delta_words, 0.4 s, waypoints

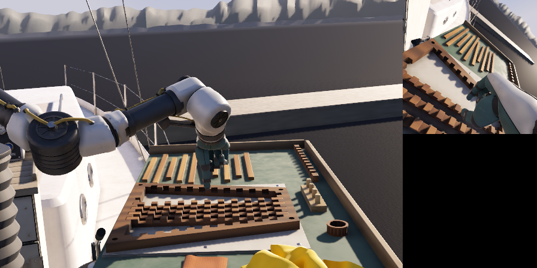R -4 372 1172, 0 100 4, 2 -4 100, 10, tips 15 29 124, 16 64 125, 6 44 73, -10 41 64, -22 40 57. Base. Camera 448, -1 21 98, 100 5 0

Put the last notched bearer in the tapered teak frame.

R left 3 up 2 near 2 tipaway 0 open 1t500500500i500499500m500500501r500500502l500500502 B509496521
